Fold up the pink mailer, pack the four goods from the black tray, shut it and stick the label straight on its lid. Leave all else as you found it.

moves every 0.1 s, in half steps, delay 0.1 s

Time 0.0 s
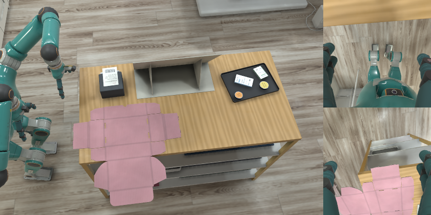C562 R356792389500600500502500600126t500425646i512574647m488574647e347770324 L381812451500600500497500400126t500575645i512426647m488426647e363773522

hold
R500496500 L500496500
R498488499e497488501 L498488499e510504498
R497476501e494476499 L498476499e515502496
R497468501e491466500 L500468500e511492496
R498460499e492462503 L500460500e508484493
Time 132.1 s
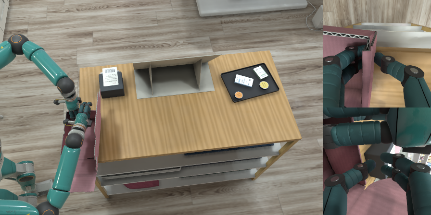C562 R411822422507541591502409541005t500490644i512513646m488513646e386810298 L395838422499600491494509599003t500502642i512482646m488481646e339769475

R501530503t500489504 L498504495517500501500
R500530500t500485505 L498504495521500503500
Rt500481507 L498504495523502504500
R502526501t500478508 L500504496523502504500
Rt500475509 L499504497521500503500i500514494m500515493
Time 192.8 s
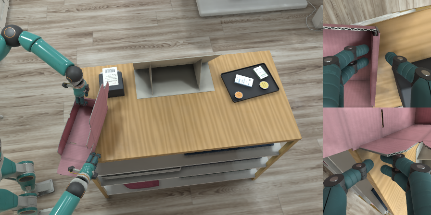C562 R423839363517562577520422559010t500486646i512513646m488513647e386770257 L404828439499600505520495598026t500522646i512479647m488479647e342748470

L514458469e513478480
L523484438497500501500e535490461
L531514415495502502500e549510450
L532538414496502500500
L517576442496500500500
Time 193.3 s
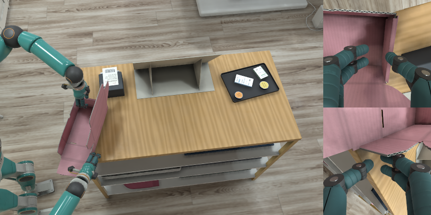C562 R423839363517562577520421559010t500486646i512513646m488513647e386770257 L409819427498600504521497598026t500522646i512479647m488479647e347745463

L503594473496502500500
L497590492e511546496
L495572496e509534495
L499554497498500499500e503524497
L496542498
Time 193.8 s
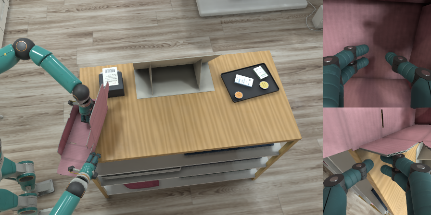C562 R423839363517562577520422559010t500486646i512513646m488513647e386770257 L411840418497600501522500598026t500522646i512479647m488479647e354756457

R492502503 L497534501
R482504505 Lm500499501
R471500507e501488498 Lm500498501
R461498509500502500500e492510488 Lt500497500i500502500m500501501
R457498514500504500500 Lt500493498i500504499m500503500
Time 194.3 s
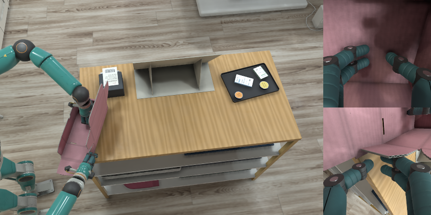C562 R419839364517562577520422559010t500486646i512513647m488513647e386768257 L411842418499600501521500598025t500522645i512480646m488480645e354757457

R456496531500506500500 Lt500492498i500505499m500504500
R457498553500506500500 Li500505499
R472496568498512499500 Lt500492498i500505499m500505500
R490496572498522499500
R505498563500530500500 Lt500494499i500502500m500503500
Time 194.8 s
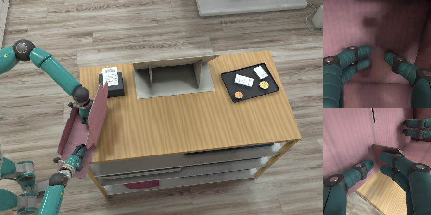C562 R407839374522563575523422558010t500486646i512512646m488513647e385783259 L411842417499600500522500598020t500520643i512484645m488482644e354758457

R515498550500534500500i500501501 Lt500497500i500500501m500502501
R521500542498540499500e508554565 Li500499501m500500501
R525500537498546499500m500503501e507548573 Lt500500501i500498501
R530500531498542499500 Lt500501502m500499502
R526500520498532499500 Lt500502502i500497502m500498502
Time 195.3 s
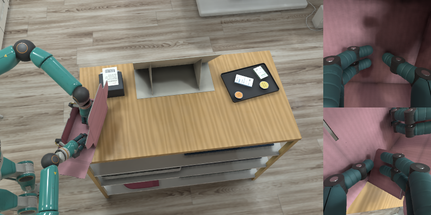C562 R410839387545564562542423548009t500486646i512513647m488511646e387800276 L411843417499600500522500598015t500517642i512485644m488483644e354758457

R501502492500490500500m500504501
R472502464502446501500 Lt500503502i500496502
R469504438502434501500 Lt500504502m500498502
R478502431502444501500 Lm500497502
R493498453502466501500m500500499 Lt500504502i500495502
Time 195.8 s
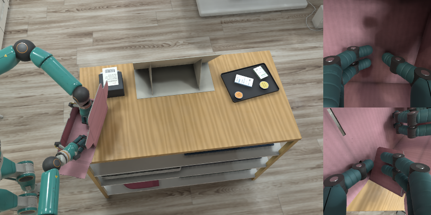C562 R408839382534563569533423554011t500486646i512513647m488514647e386795267 L411843417499600500522500598015t500516643i512485644m488483644e354758457

R499498482502486501500m500499500 Lt500505502
hold
Rm500499500
Lt500504502
hold
R504502500 Lt500503502i500496502m500497502
R506504501
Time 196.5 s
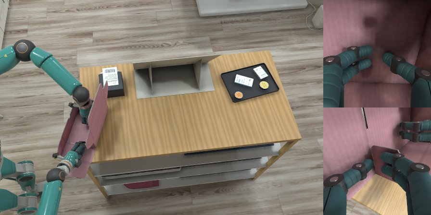C562 R406838376524562575524422558010t500486646i512513647m488513647e385786260 L411843417499600500522500598015t500517643i512485644m488483644e354758457

hold
hold
hold
R505502504 L495528506
R506502511500498500500 L496528514501498503500 B498500497
R509502519500496500500 L496528524501496503500 B495500492
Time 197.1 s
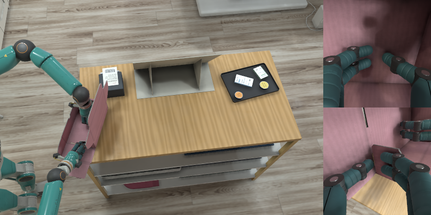C562 R407838376523562575524422558010t500486646i512513647m488513647e385786260 L411843417499600500522500598015t500516643i512485644m488483644e354758457

R512500527500494500500e517488525 L496528533501494503500i500496502 B492500487
R514500533500494500500e520486533 L497528540502492505500 B491500483
R516500538500494500500 L497528545502492505500t500504502 B490501481
R518502539500492500500 L499528546501492503500 B489501481
R517502540500492500500 L499528546501492503500 B489500481
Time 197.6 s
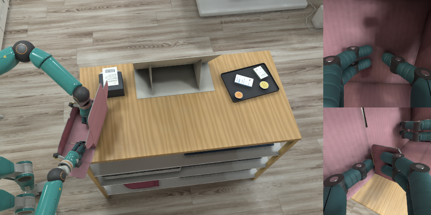C562 R407838376524562575524422557010t500486646i512513647m488513647e381784261 L411843417499600500522500598015t500516643i512485644m488483644e353758456

R517502536500494500500 L498528543501492503500 B489500482
R515504531499494502500 L498528539503494503500i500496502 B491500484
R513502525499494502500 L497528531502494505500 B493500487
R511502516 L496528523500496504500 B496500492
R506504507 B498500497
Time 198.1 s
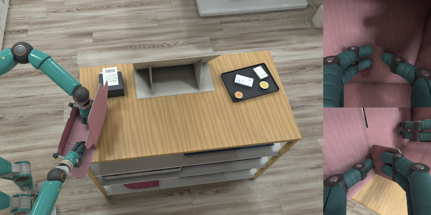C562 R407838376523562575525422557010t500486646i512513647m488513647e375781263 L411843417499600500522500598015t500516643i512485644m488483644e352759455

hold
R504502502
hold
hold
R483484475499498497500 L504508502500500500500
R460468452500496496500 L504512502
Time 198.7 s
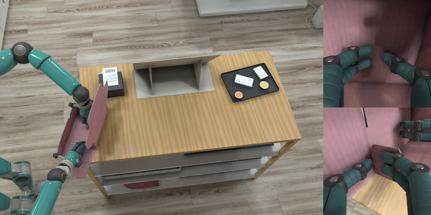C562 R407838376523562575525422557010t500486646i512513647m488513647e374781263 L411843417499600499522501598015t500516643i512485644m488483644e352759455

R432462452499498493500 L502518501t500504502m500497502
R407468463499498493500 L499522502t500504502
R397476476499496493500 L499524502i500496502
R396484487499496493500
R406504510499496493500 Lt500504502
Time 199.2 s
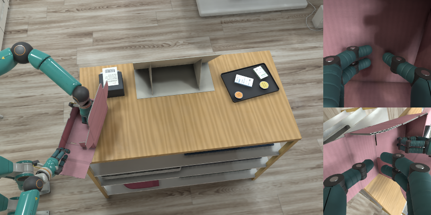C562 R386829365525562575518421559010t500486646i512513647m488513647e366781248 L411842417500600499522501598017t500517643i512484645m488483644e352759455

R424528532498498495500e502566534
R467552544499498497500e507566547 Li500495502
R509562543e505554542
R526542525500500500500e503524523
R531510505500498500500e505490502
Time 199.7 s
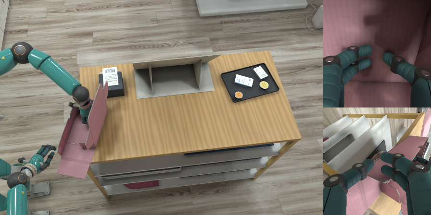C562 R372838373527561574513421560010t500486646i512513647m488513647e366797255 L411842417500600499522501598017t500517643i512484645m488483644e352759455

R547496493498488499500e514448489
R566500490497480501500e525418494
R579498505497476501500e538402519
R577498524497476501500e544400548
R557496534499480502500e539414559
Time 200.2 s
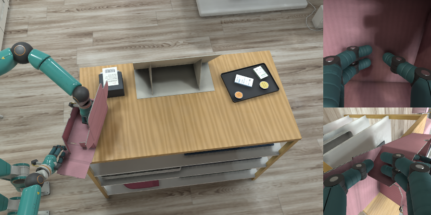C562 R385839373517562577505422562010t500486646i512513647m488513646e371782256 L411842417500600500522500598017t500517643i512484645m488483644e352759455

R534496533499486502500
R519500531499488502500e525444557
R519500531498488499500e520450557
R520504529496488498500m500501501e513478545
R512502527497484501500e506510525
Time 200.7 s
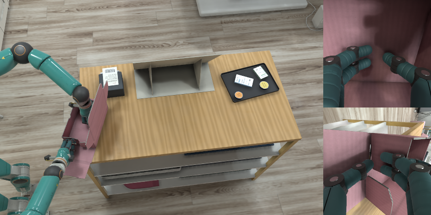C562 R394838381506562578496422563010t500486646i512513647m488512646e379764272 L411842417500600500522500598017t500517643i512484645m488483644e352759455

R504502526499480502500e503538512
R501502527499478502500i500502500e500556509
R501502533497468501500i500503500e499570522
R496504538497458501500e499566541
R488506536497460501500i500504501e501548551
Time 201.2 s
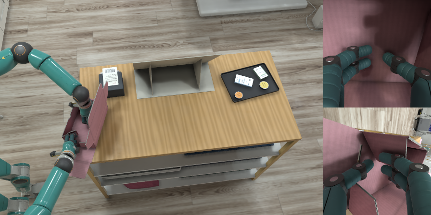C562 R395838389490564576483423562009t500486646i512511646m488513647e380775277 L411842417500600500522500598017t500517643i512484645m488483644e352759455

R485504528497468501500e502528545
R491504516499482502500i500503501e501512527
R498504505500494500500e500502509
hold
Ri500505503
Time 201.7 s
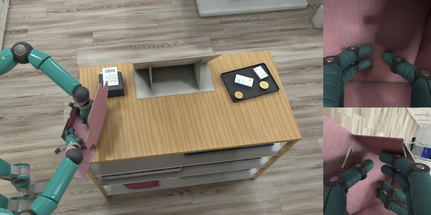C562 R392838394471564571469424557009t500486646i512511645m488513647e380782286 L412842417500600500522500598017t500517643i512484645m488483644e352759455

R502504496500508500500t500495500i500511503m500505500
R512504473502538501500t500490500i500518502m500510500
R519504452504562502500i500519501
R513500451504550502500i500515500e498428446
R502498466504526502500
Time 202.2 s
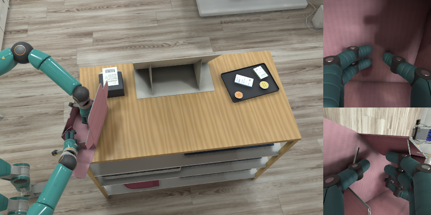C562 R394838389490564576485423562027t500478646i512524648m488520647e379776277 L412842417500600499522501598017t500517643i512484645m488483644e352759455

R500502476500518500500i500504500
R495502478500516500500i500500499
R488502484501512503500i500497499
R493502477502514501500i500496499
R496494459506514496500i500495500
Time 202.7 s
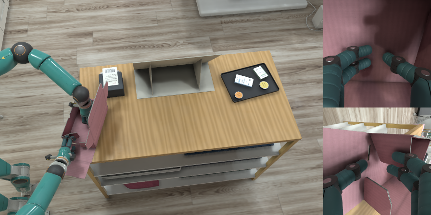C562 R393838381504562578497422562034t500476646i512531647m488523647e379758276 L412842417500600500522500598017t500517643i512484645m488483644e352759455

R495484443512512492500i500494500
R483492426518512493500e486506424
R477496415524514491500e478546378
R471506404527516488500i500498500e460582350
R468512396531516485500e441588353
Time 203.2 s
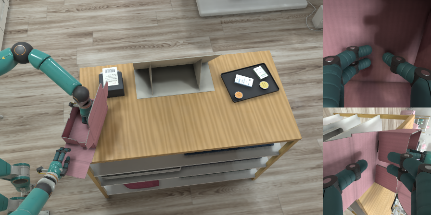C562 R389835365518550584500414551031t500476646i512524646m488523647e376748268 L412842417500600499522501598017t500517643i512484645m488483644e352759455

R467518389532516483500e431578375
R467522393533518484500e428576397
R474554421530516487500e453590444
R486586457525512489500
R500602500519510491500
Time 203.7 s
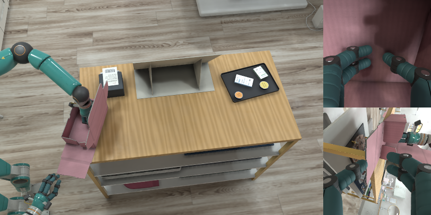C562 R381841337539521590493404526030t500476646i512523646m488523647e360770239 L412842417500600500522500598017t500517643i512484645m488483644e352759455

R510600535514508493500
R517566560508504497500e521584560
R521530571e524546554
R516510549e516518533
R507502518
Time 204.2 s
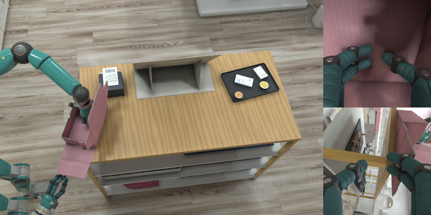C562 R383860347544508589488402515030t500476646i512523646m488523647e364795251 L412842417500600500522500598017t500517643i512484645m488483644e352759455

hold
hold
R503478499
R504450500
R505430502497496501500
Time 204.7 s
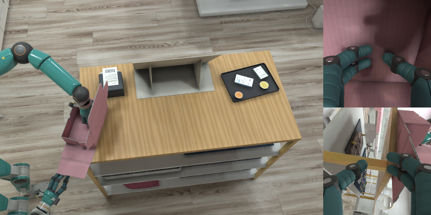C562 R384859349544509589489402516030t500476646i512523646m488523647e364794252 L412842417500600500522500598017t500517643i512484645m488483644e352759455

R506420507492488503500e508418477
R511412514486482507500m500500499e511398485
R515412524481478509500e509392491
R523418541479476517500e510398507
R535430555478476525500m500502500e516408527
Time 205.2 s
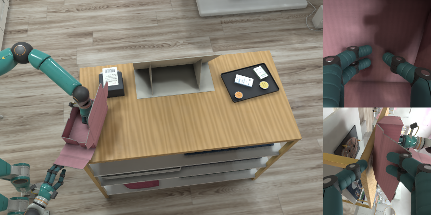C562 R385837352533519592490403524029t500476646i512523646m488521646e366771246 L412842417500600500522500598017t500517643i512484645m488483644e352759455

R543444570478484525500e526426549
R546462578476494524500m500502501e534440570
R539478579474502519500e537430598
R535488575471508511500
R524494559466506507500
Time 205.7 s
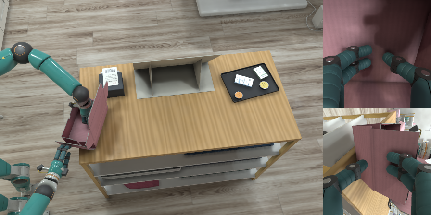C562 R394823370516544589507410543030t500476646i512523646m488523646e373750262 L412842417500600500522500598017t500517643i512484645m488483644e352759455

R514498541464504508500
R508498532464502508500
R505500528462500507500
R503504528460500506500
R501508527459500508500
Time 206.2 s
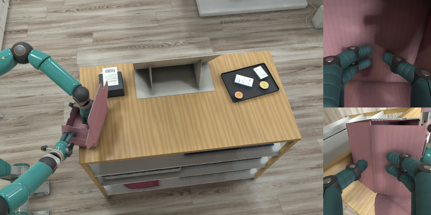C562 R397822381514571569514429569029t500476646i512522646m488522646e373729290 L412842417500600500522500598017t500517643i512484645m488483644e352759455

R499512526461500509500i500502501m500503501
R500514524461500509500e492500567
R498516519459500508500e500516553
R498516514462500507500i500502501m500503501e503522552
R501512507474500504500i500502501
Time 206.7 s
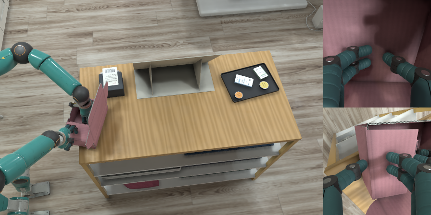C562 R396824386508592539519460590030t500476646i512522646m488523647e370725309 L412842417500600500522500598017t500517643i512484645m488483644e352759455

hold
R502508501497500501500m500499500
hold
R502508501497500501500
R501512503486500502500
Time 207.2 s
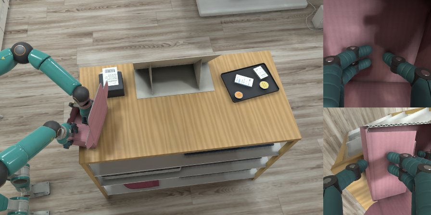C562 R396825386506596529519471594031t500476646i512523647m488524647e370726314 L412842417500600500522500598017t500517643i512484645m488483644e352759455

R500518504473500506500
R497526503473500507500e505536537
R494528499478500505500e507536527
R494530493488500503500m500499499e505524518
R495528491495498502500i500499500
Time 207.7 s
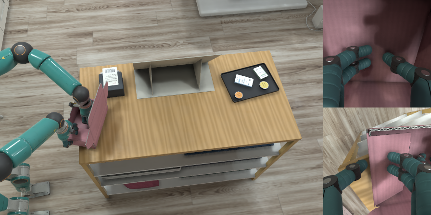C562 R394828387502599511521489597031t500476646i512525647m488524647e370731321 L412842417500600499522500598017t500517643i512484645m488483644e352759455

R495524491
Rm500498500
R499512497i500497499
Rm500497500
hold
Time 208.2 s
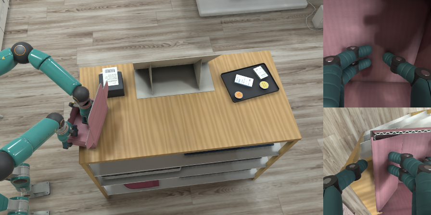C562 R394831386502600509520491598032t500476646i512525647m488524647e370732322 L412842417500600500522500598017t500517643i512484645m488483644e352759455

Ri500497499m500497500
R501516498495500502500i500497499
R501524498485500504500m500497500
R501532498478500505500i500497500
R501534498475500506500
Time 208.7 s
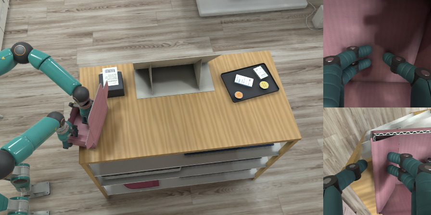C562 R393832386501600505520495598030t500476646i512523646m488523646e370734325 L412842417500600500522500598017t500517643i512484645m488483644e352759455

R502530495478500505500
R503526493480498504500
R501524492486498502500
hold
hold
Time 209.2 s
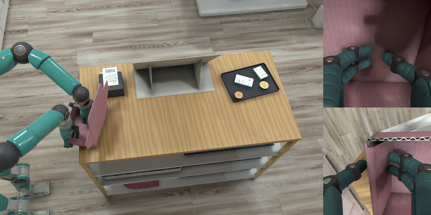C562 R393837386498599488520512597031t500476646i512524646m488524647e368742334 L412842417500600499522501598017t500517643i512484645m488483644e352759455

hold
R503522497i500496500
R504526506
hold
Rm500497500
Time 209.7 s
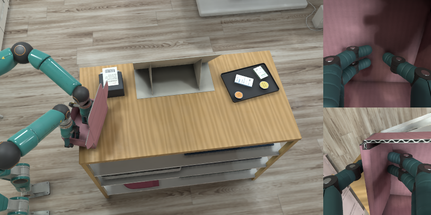C562 R393838387498599487520513597030t500476646i512523646m488523647e368744335 L412842417500600499522501598017t500517643i512484645m488483644e352759455

hold
R502510496499500502500
Rt500505500i500499500
R503512499m500499500
R504514500t500506500i500501500
Rt500506500i500501500
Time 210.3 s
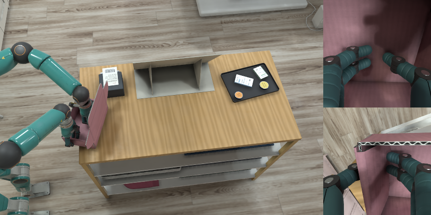C562 R393839387497599487520514597025t500479646i512522647m488522647e368745336 L412842417500600499522501598017t500517643i512484645m488483644e352759455

R503512497t500505498i500496499m500495499
R503510493503500499500t500513494i500488496m500488496
R502510490507500499500t500521490i500481494m500481494
R503510488511500500500t500522490i500481494m500480493
R501508487513500499500i500481494
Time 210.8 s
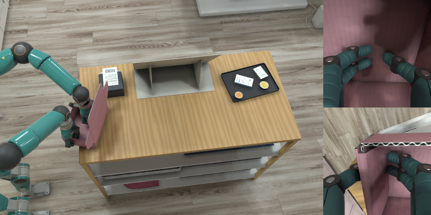C562 R393840387498600490520510598020t500484644i512521646m488521646e369744334 L412842417500600499522501598017t500517643i512484645m488483644e352759455

R501508487514500498500t500518491
R502506490517500497500t500517492i500483494m500482494
R502504495519500497500
R502502495516500498500
R502502496511500500500
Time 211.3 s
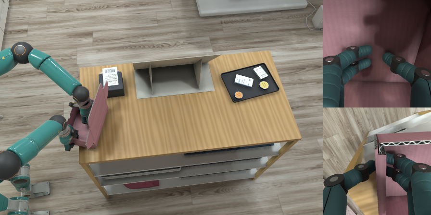C562 R393840385501600505520495598004t500492641i512513644m488513645e372739325 L412842417500600499522501598017t500517643i512484645m488483644e352759455

R502502496504500500500t500512495i500486494m500485494
R503502499
hold
Rt500512495i500484494m500484493 L499522502t500503502i500497502m500498502
L499508502t500496499i500502500m500503500
R503504497 L499492497497498503500t500488496i500509498m500509498
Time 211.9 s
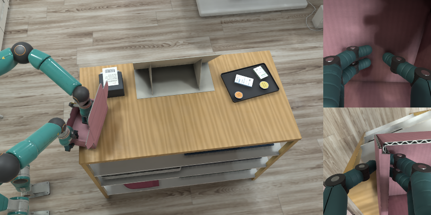C562 R393840384502600509520491598004t500492642i512513645m488513645e372738322 L412842417500600499522501598017t500517643i512484645m488483645e352759455

R509508489500494500500 L506470476476492505500t500481492i500514495m500515495
R516510479500488500500 L516448450452484505500t500483493i500514495m500514495
R525510468500482500500 L522444431437474505500t500489496i500510497m500511497
R538510460499478502500 L528446418430468504500t500512507i500492505m500492505e490526517
R546510455499474502500e517520462 L533448412430466499500t500504504i500498502m500498503
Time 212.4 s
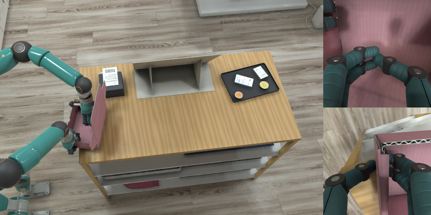C562 R397840380501600509510491599003t500492642i512513645m488513645e374739318 L415831405499593463507537593000t500502639i512495642m488495642e350761458

R546510457499472502500 L534452405429466497500t500511506i500493504m500493504
R534510467498478499500 L528464414437472494500
R516510483 L515486452465486495500
L505496485
R502510496499500502500 Li500499500
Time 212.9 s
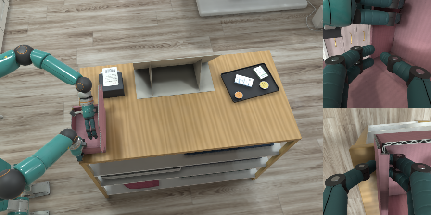C562 R405840373500600509493491599003t500492642i512513645m488513645e377742310 L421821385513565425491576565009t500513645i512488647m488488647e347771462

hold
hold
R500500500500500500500 L502500501
hold
R502502501
hold
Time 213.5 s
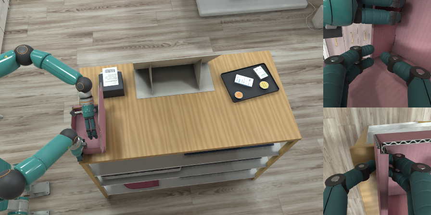C562 R405840372500600509493491599004t500492643i512513645m488513645e377742310 L422820385513565425491576565009t500514645i512487647m488487647e347771462

hold
R503506493500496500500 L503496473481494498500
R508510486500492500500t500512495i500484492m500484493 L509492445465488495500
R509510484 L514498430461488494500
R508510488499496502500 L514506430468492494500
